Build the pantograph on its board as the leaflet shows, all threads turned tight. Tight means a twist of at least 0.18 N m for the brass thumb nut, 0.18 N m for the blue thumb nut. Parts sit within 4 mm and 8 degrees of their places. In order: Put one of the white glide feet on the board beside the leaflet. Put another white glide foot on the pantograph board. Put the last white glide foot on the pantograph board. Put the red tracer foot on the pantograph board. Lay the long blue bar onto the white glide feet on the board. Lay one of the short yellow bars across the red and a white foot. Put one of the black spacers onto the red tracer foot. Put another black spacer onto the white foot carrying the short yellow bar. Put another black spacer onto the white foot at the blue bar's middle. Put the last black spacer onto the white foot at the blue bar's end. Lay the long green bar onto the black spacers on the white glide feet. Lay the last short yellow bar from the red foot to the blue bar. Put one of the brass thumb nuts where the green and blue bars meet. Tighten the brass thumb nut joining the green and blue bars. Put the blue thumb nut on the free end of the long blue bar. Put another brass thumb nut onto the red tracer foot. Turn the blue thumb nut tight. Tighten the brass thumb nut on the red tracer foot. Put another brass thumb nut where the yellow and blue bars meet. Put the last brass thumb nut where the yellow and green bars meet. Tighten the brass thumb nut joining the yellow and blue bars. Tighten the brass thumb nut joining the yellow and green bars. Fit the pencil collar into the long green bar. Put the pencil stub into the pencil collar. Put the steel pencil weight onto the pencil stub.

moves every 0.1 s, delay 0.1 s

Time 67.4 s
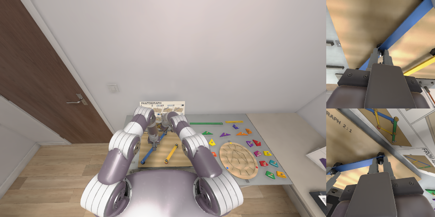C548 R509730379500600500563500578018e525624332 L486730346500600500600500491018e480605330

R500499498
hold
hold
hold
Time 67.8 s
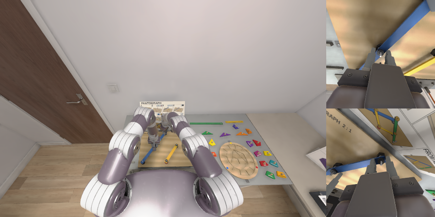C548 R509731379500600500563500578030e525624332 L486730346500600500600500491030e480605330

hold
hold
hold
R501499498
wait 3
R500485499 L500485499
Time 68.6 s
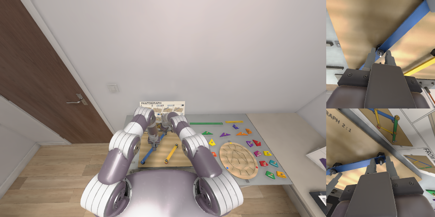C548 R509731379500600500563500578030e525624332 L486730346500600500600500491030e480605330

R503472499 L501473500500498500500
R520469498501502500500 L506474505501486500500
R541476495500505500500 L510485510500473500500
R553481496500506500500 L514492515500466500500
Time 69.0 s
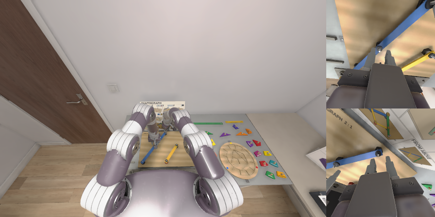C548 R515721379500600501564499577030e527614333 L488722348500600501600500504030e481598329

R557485496499506500500 L516496517500464500500
R557486496499506500500 L516498517500464500500
R556486495500506499500 L516498517500465499500
R556487495500506499500 L516498516501465499500
